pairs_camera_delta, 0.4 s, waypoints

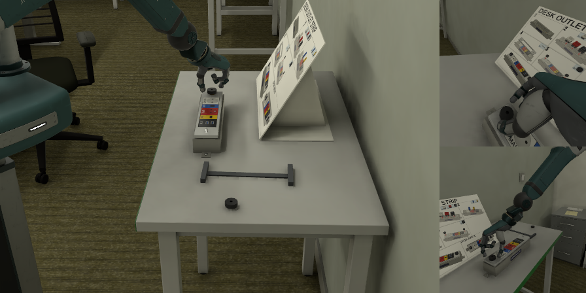R -21 -173 1581, -12 68 72, 91 -23 36, 26, tips 15 19 124, 15 75 125, 7 44 74. Base. Camera 1536, -2 -88 -48

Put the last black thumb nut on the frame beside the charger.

position x=+23 y=+57 z=-141 rotation rx=+19.9 ry=+19.1 rz=-5.7 grip=+1 thumb thumb_x=+0 thumb_y=+0 thumb_z=+0 index index_x=+0 index_y=+0 index_z=+0 middle middle_x=+0 middle_y=+0 middle_z=+0 | base forward=+0 left=+0 turn_left=+0.0
